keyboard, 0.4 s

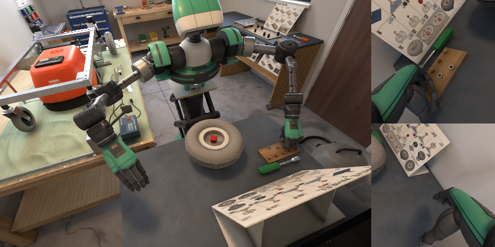R -202 496 305, 0 100 0, 74 0 -68, 95, tips 15 -8 124, 21 102 126, 4 102 125, -12 103 122, -27 100 104. L 423 683 536, 0 100 -1, 10 1 99, 2, tips 17 -33 107, 19 -57 109, 7 -43 74, -9 -40 66, -21 -39 60. Base. Camera 690, -5 69 73, 100 7 0

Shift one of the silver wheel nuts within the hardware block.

L> x2 thumb 1 -3 -2 index 1 2 -2 middle 0 0 -2 ring 0 0 -2 little 0 0 -3
